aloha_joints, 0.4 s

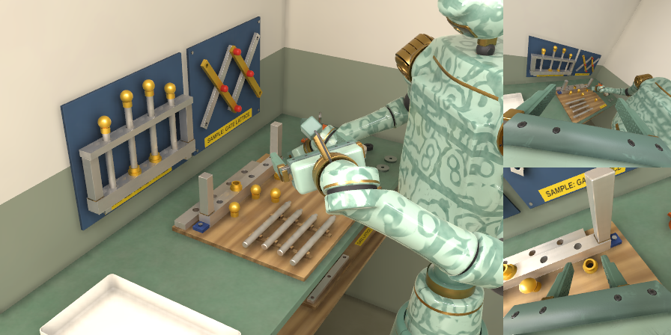R joints -36 37 14 107 2 -62 -80, 266 -592 90, 43 -65 -62, -84 -55 -1, 52. L joints 68 49 -36 82 -72 98 -74, 483 203 565, -4 -98 -19, -98 0 20, 110. Torso joints 472. Base. Camera 806 1083 1057, -21 -84 -49, -97 25 0
[1.189, 0.851, -0.627, 1.435, -1.251, 1.709, -1.293, 1.00, -0.623, 0.647, 0.239, 1.862, 0.035, -1.090, -1.405, 0.47, 0.472, 0.000, 0.000, 0.000]

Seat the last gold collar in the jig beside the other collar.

[1.190, 0.850, -0.627, 1.433, -1.252, 1.709, -1.293, 1.00, -0.592, 0.653, 0.217, 1.804, 0.015, -1.055, -1.402, 0.47, 0.472, 0.000, 0.000, 0.001]
